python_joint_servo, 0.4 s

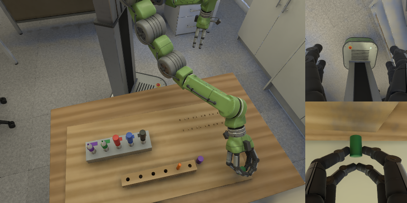R joints 34 39 6 57 143 65 98, 654 -667 88, 44 -62 -64, 82 58 0, 18, tips 18 -17 146, 18 17 146, -18 6 142, -18 -6 142. L joints -24 -40 88 67 115 154 -131, 384 59 79, 0 0 -100, 0 -100 0, 126, tips 18 74 147, 18 -74 147, -18 -74 147, -18 74 147. Torso joints 663. Base. Camera 354 -933 831, -13 53 -84, 96 26 2
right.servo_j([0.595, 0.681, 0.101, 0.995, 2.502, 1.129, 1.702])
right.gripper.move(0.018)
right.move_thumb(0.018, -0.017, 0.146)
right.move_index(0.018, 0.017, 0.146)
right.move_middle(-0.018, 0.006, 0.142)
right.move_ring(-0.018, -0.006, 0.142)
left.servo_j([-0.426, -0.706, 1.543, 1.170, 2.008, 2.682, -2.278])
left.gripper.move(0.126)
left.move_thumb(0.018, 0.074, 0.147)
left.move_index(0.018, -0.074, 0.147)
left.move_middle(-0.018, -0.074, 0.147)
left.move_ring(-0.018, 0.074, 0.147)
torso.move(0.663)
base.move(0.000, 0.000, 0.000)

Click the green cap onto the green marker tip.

right.servo_j([0.630, 0.475, 0.262, 1.262, 2.256, 1.481, 1.692])
right.gripper.move(0.004)
right.move_thumb(0.018, -0.007, 0.142)
right.move_index(0.018, 0.001, 0.140)
right.move_middle(-0.018, 0.001, 0.140)
right.move_ring(-0.018, -0.001, 0.140)
left.servo_j([-0.426, -0.704, 1.542, 1.169, 2.009, 2.681, -2.278])
base.move(0.000, 0.000, 0.001)
